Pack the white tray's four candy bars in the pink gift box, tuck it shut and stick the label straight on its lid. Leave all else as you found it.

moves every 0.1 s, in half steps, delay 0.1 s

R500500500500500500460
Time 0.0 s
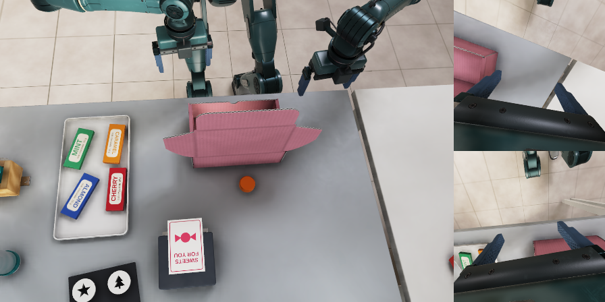C567 R483689387500600499598500521110e410644405 L571685371500600499598500522110e621641426

R500500500500500500460 L508502502
R500500500500500500460 L522506504
R500500500500500500460 L548512510
R500500500500500500466 L572518516
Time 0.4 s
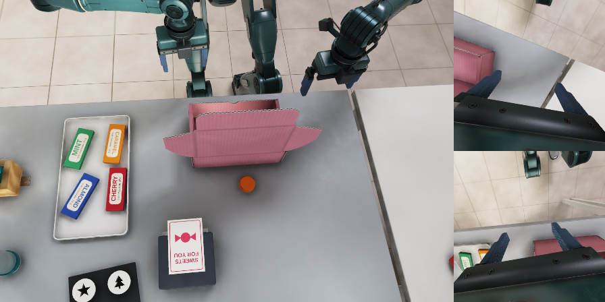C567 R483689387500600499598500521083e410644405 L574686371500600499598500522110e622641427

L590524520
L600526522
L602526522
L596524520e544504556
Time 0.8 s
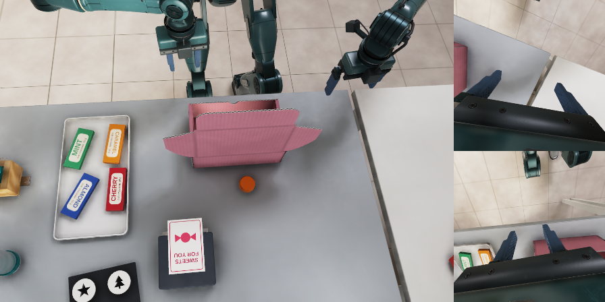C567 R483689387500600499598500521054e410644405 L593691376500600499598500522110e632645437

L580520516
L554512512
L530508508
hold
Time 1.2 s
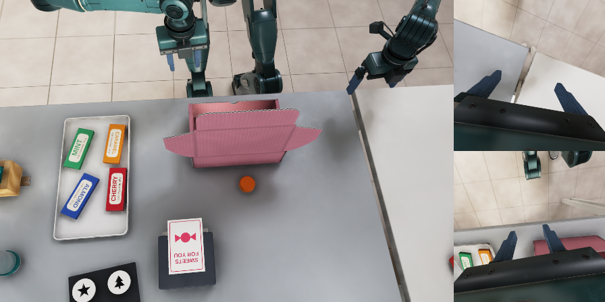C567 R483689387500600499598500521054e410644405 L608695379500600499598500522110e639646446

hold
hold
hold
B502495496
B504486489
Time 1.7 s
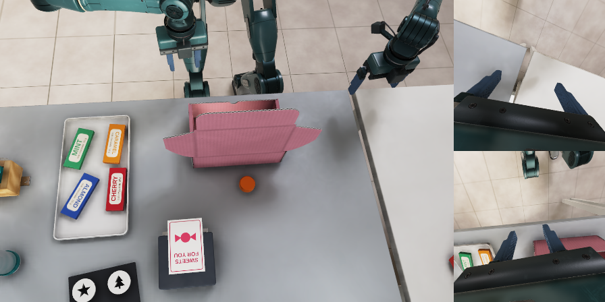C567 R482688387500600499598501521054e409644405 L608695379500600499598500521110e639646446

B507478481
B508472476
B509469474
L502500500 B509469475
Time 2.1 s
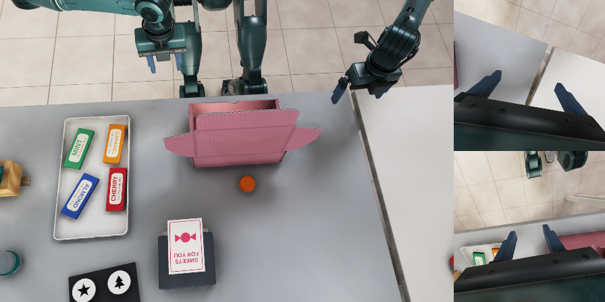C567 R469689385500600499599501516054e399644406 L594695369500600499599500516110e631646437

B508474478
B506482484
B503490492
hold
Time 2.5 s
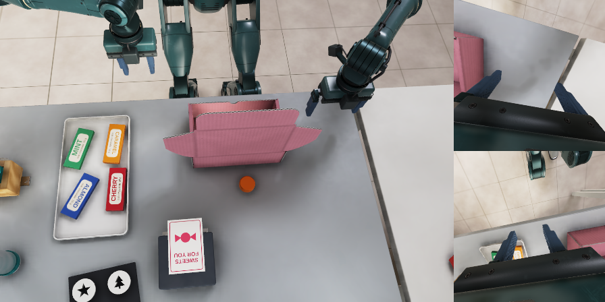C567 R453689382500600499600500510054e383644408 L577695359500600499599500510110e616646424

hold
hold
hold
hold
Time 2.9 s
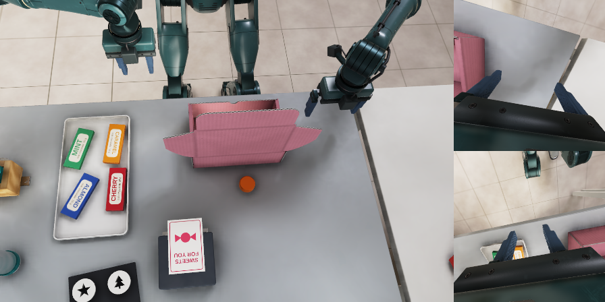C567 R453689383500600499599500510054e383644408 L578695360500600499599500510110e616646424

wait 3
R504500504502502498500
R513502509505506491500
R522502516511510487500
R531502521514514480500e495500505
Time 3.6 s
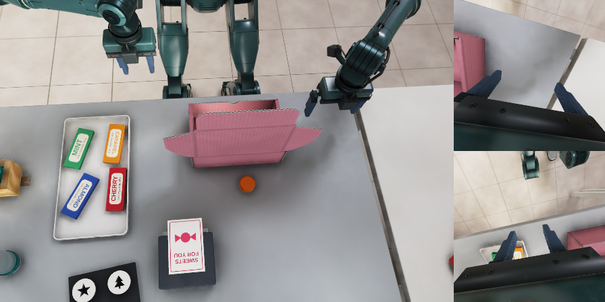C567 R455689384503600502600496507054e383645408 L578695360500600499599500510110e616646424

R539498526517518476500e495496505
R546494529521522471500e493498507
R554488532529530468500e491502507
R562480533534536464500e491502509
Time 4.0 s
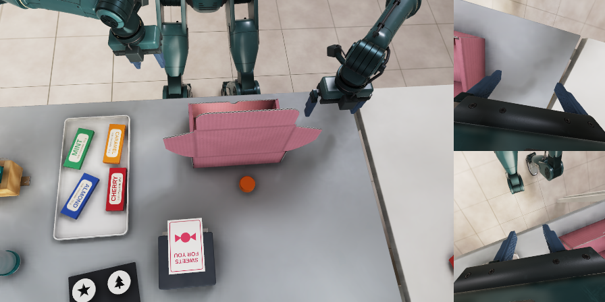C567 R464688389522597513597479492054e382645410 L578695360500600499599500510110e616646424

R568468532538540461500e489502511
R574456528544546459500e489500513 Le502498500
R575444519551554456500e487502514
R571432506559558455500e486504516
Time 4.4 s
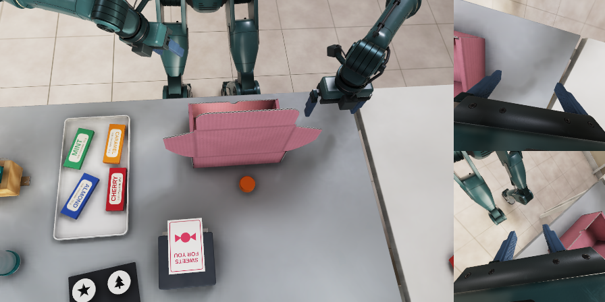C567 R476682395550583526584462460054e380645411 L577695360500600499599500510110e616645424

R567420488565562456500e486504516
R559410467573568455500e488502516
R546408444581572454500e486500518
R529410420585574456500e484502520
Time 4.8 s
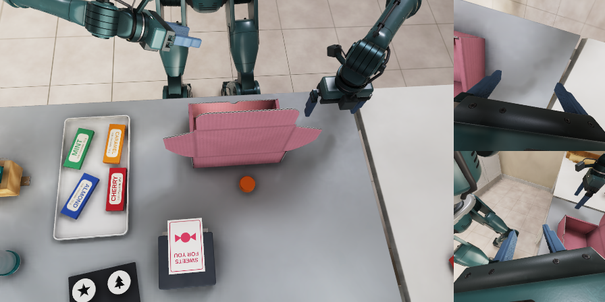C567 R492664392587543524537476410054e377645415 L578695360500600499599500510110e616645424

R510418396593578455500e486504520
R486436379597578454500e486504520
R462458363601580454500e488504519
R439484356604580456500
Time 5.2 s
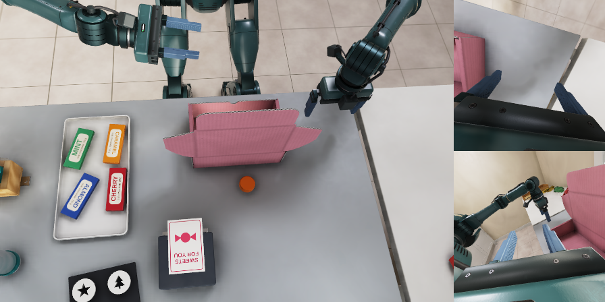C567 R493650373599510493490530405054e375645418 L578695360500600499599500510110e616645424

R417508357607580453500
R400532365609580449500
R387548380607582447500
R384558399604580444500
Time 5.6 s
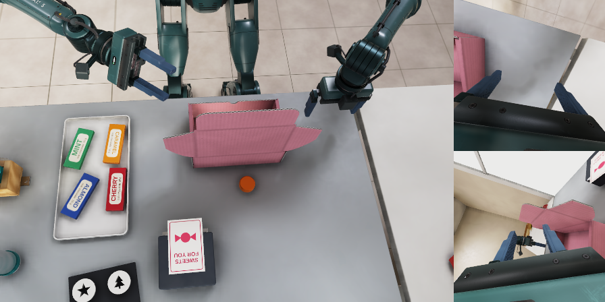C567 R474651341578506437476595479054e372645423 L577695360500600499599500510110e616645424

R384562419598580440500e498492502 Le502500500
R389564442590580439500e500492500
R395562464582580440500e502490498 Le502498500
R401562483574580443500e504488498
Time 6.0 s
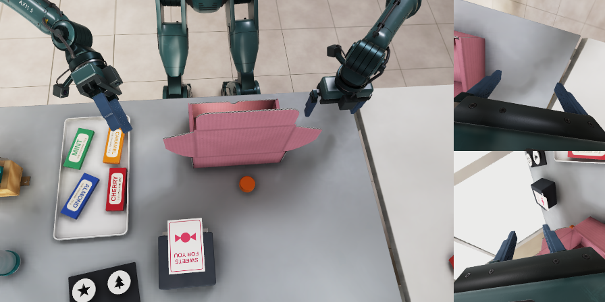C567 R451664325542533415527585546054e372644423 L577695360500600499599500510110e616645424

R411560500566578448500e504488496
R421556517563576452500e504488496
R431552530558572459500
R440546539550568466500
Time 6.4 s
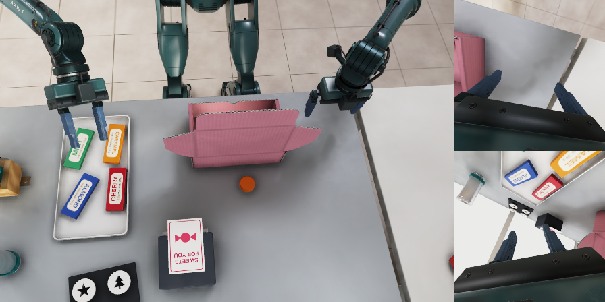C567 R433676326514562423579540547054e373642423 L578695360500600499599500510110e616646424

R449540544545564471500
R457532547541560475500e502490498
R465526546536554480500e502490498
R473520543532548484500e502488498
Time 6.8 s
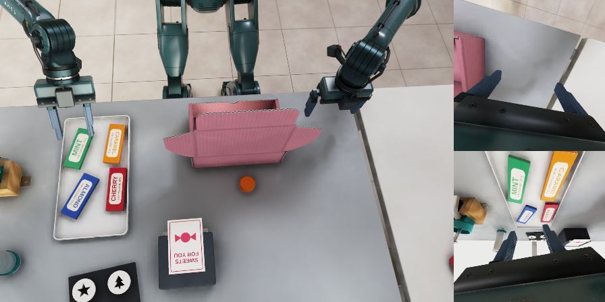C567 R423684335500583444598510514054e373640423 L577695360500600499599500510110e616645424

R479516541529540487500
R484510534523534491500
R487506528517526494500
R492504521512518497500
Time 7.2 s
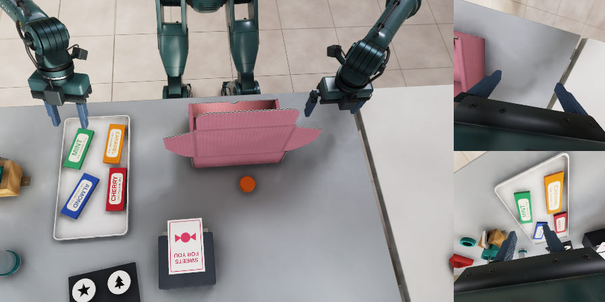C567 R418687343494592461599501487054e373639422 L577695360500600499599500510110e616645424

R496502515508512497500
hold
hold
R500502498
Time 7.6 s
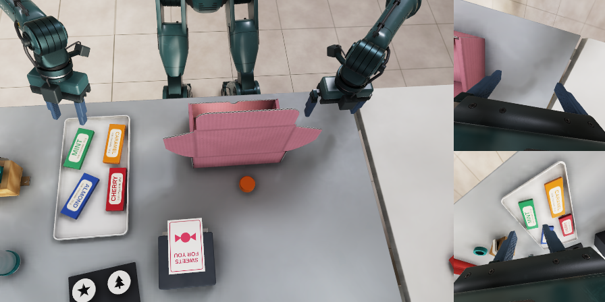C567 R418687346493594466598500480054e373639422 L578695360500600499599500510110e616645424

R499510492
R496522484
R495540472
R491556461
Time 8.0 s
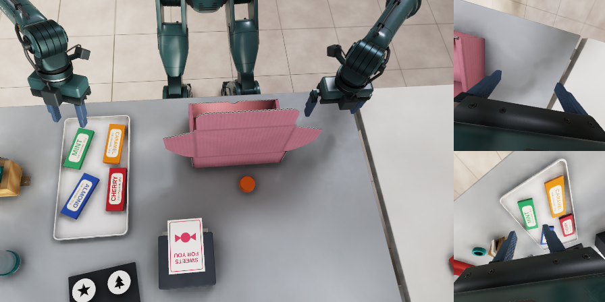C567 R417690344493594466598500481054e374640420 L578695360500600499599500510110e616645424

R494570462
R495574470
R496570486e511510487
R497558494500500500500e503510492
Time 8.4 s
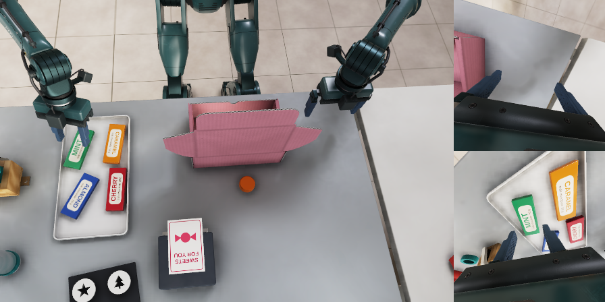C567 R416705336493594467598500481054e377644416 L578695360500600499599500510110e616645424

R500540500e504510496
R500530502
R500516500
hold
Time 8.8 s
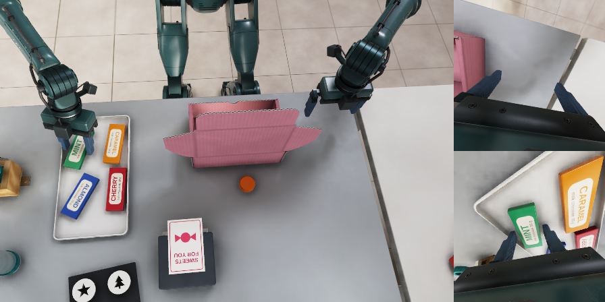C567 R416712336493594466598500481054e377645415 L578695360500600499599500510110e616645424

hold
R500508500500500502497
hold
hold
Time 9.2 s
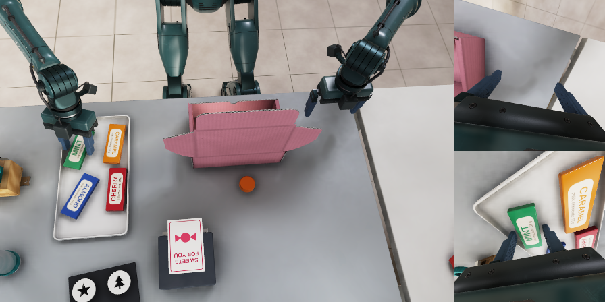C567 R416712336494594466598500481051e377645416 L578695360500600499599500510110e616645424

R496510500502500500497
hold
R496508500502500502497
hold
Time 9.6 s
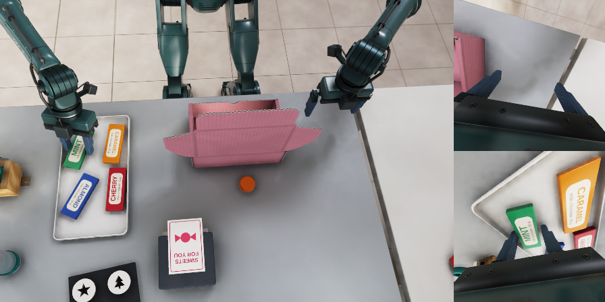C567 R416712336494594466598499481045e377645415 L578695360500600499599500510110e616645424

R496508502500500502497
hold
R496508502502502502497
hold
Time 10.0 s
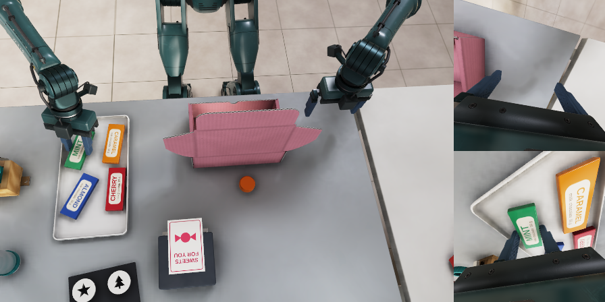C567 R416712336494594466598499481042e377646415 L578695360500600499599500510110e616645424

hold
R496506502
R496494502
R498476502
R512442501500498500500
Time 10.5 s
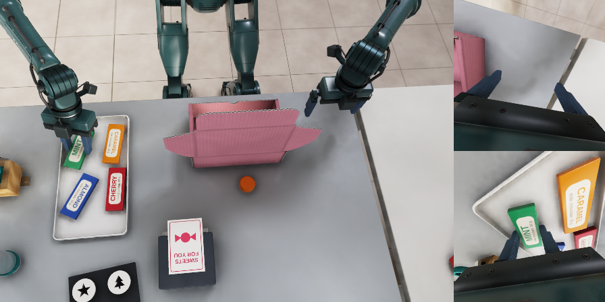C567 R416712336493594467598500481042e377645415 L577695360500600499599500510110e616645424

R531420504
R560430511500494500500
R584454516500492502500e525478469
R599468519500492500500e534480460
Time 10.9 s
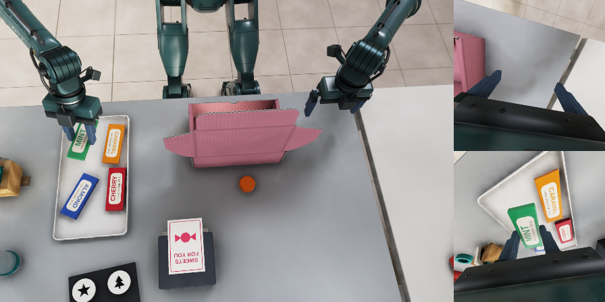C567 R427697339495594466599500484042e379641413 L577695360500600499599500510110e616645424

R603472520500492500500e537484457
R605474520500492500500e543484455
R605476518500490500500e551482452
R605478518500490500500e555480453
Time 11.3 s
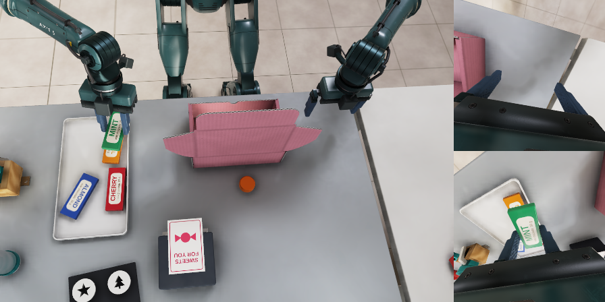C567 R449691343496594466600500491042e388637403 L577695360500600499599500510110e616645424

R605480518500490500500
R607480518500492500500
R609482516500492498500
R609488516500492500500
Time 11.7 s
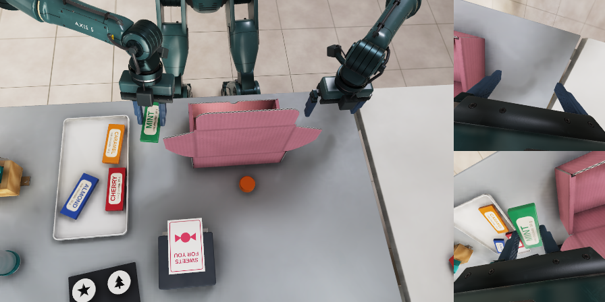C567 R469688346498594466600500496042e398635396 L578695360500600499599500510110e616645424

R609492516500492500500e582486462
R608494514500492500500
R608494512500492498500
R610498509500492498500
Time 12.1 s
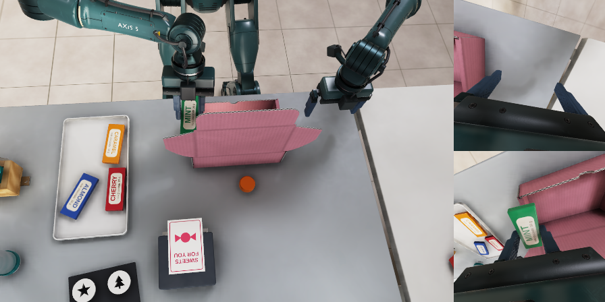C567 R494686350501594466600500502042e421632386 L578695360500600499599500510110e616645424

R610500509500492500500
R606502510500492500500e595496489
R600500511500492498500
R575500505
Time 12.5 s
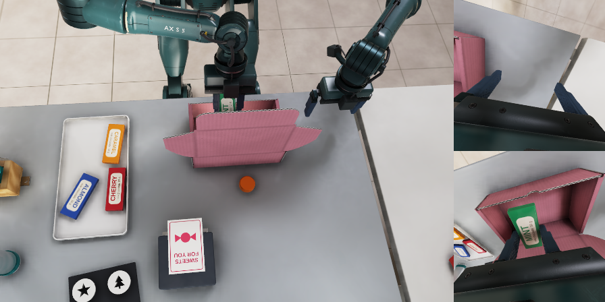C567 R514686352502594467600500507042e436633383 L578695360500600499599500510110e616645424

R549500504498496500500
R522500501498498500500
hold
hold
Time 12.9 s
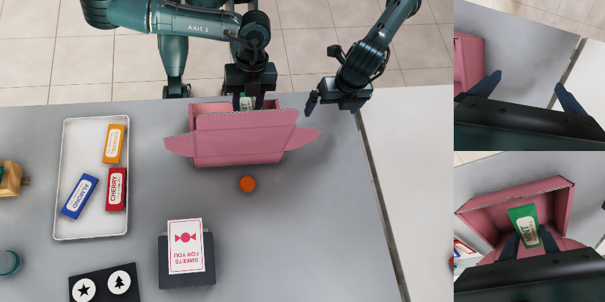C567 R523686352503594466600500509042e447633384 L578695360500600499599500510110e616645424

hold
R505510489
R512526481
R515558476
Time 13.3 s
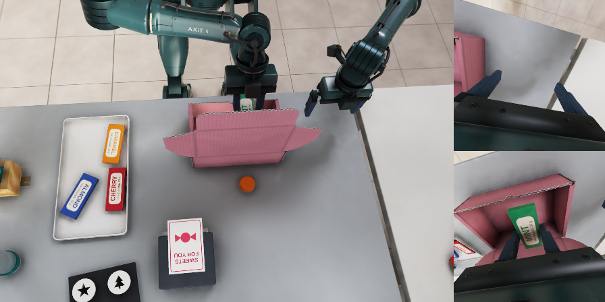C567 R524689350503594466600500509042e448634383 L577695360500600499599500510110e616645424

R514584480
R507592489e514544498
R502582496e508538499
R500560500e504528500
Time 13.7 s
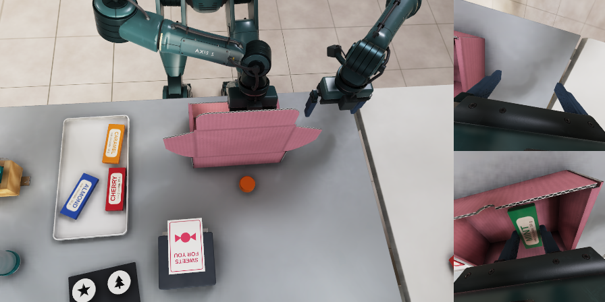C567 R526704347503594466600500509042e451642383 L578695360500600499599500510110e616645424

R500540502
R500520502
hold
R500500500
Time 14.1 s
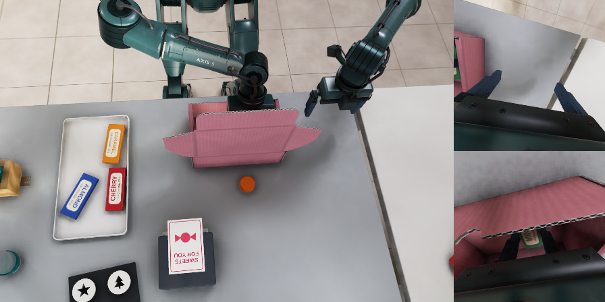C567 R526712348503594466600500509042e452646383 L578695360500600499599500510110e616645424

hold
R500500498500500500512
hold
hold
hold
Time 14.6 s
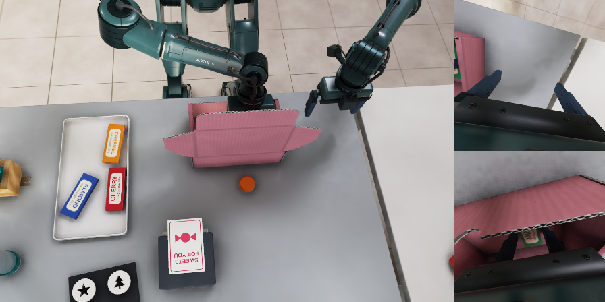C567 R526712347503594466600500509054e452646383 L578695360500600499599500510110e616645424

R500498500
R500484500
R500466500
R498436500
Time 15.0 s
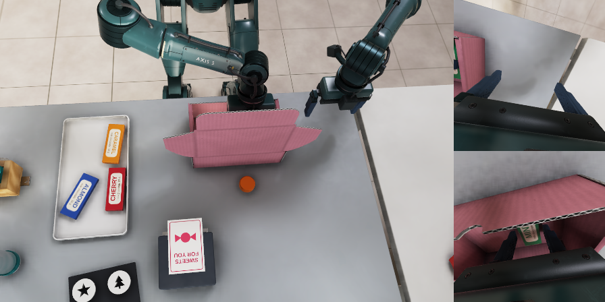C567 R526708348503594466600500509054e452645383 L578695360500600499599500510110e616645424

R492414499
R467412496e464448500
R439426493
R412452492502502500500
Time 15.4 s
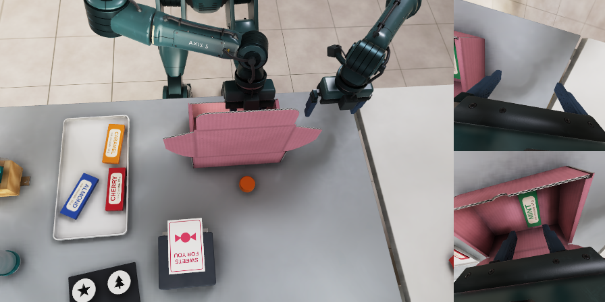C567 R521693347503594466600500509054e448638383 L578695360500600499599500510110e616646424

R398476492502502500500
R392488490
R390490491500504500500e401492518
R392492488e408492523
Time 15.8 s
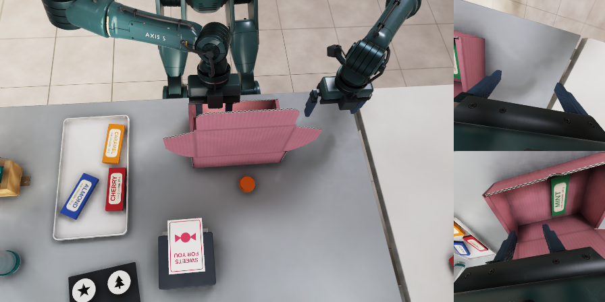C567 R498687345503594466600500508054e423634385 L577695360500600499599500510110e616646424

R393496484500506502500e416496526
R395498478500508502500e421504529
R394500472500510500500e429506530
R397504466502512500500e435508532
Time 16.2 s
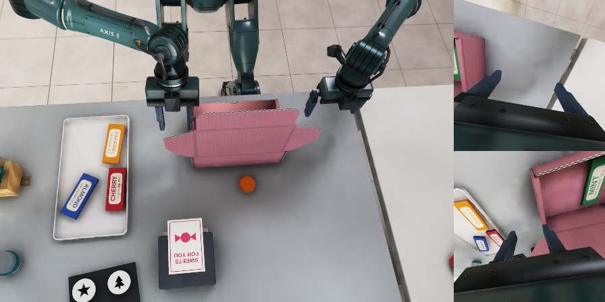C567 R478687341501594466600500503054e410634390 L578695360500600499599500510110e616645424

R401508459502514500500e449506528
R402512453500516502500
R405514449500518502500
R409518442500522500500
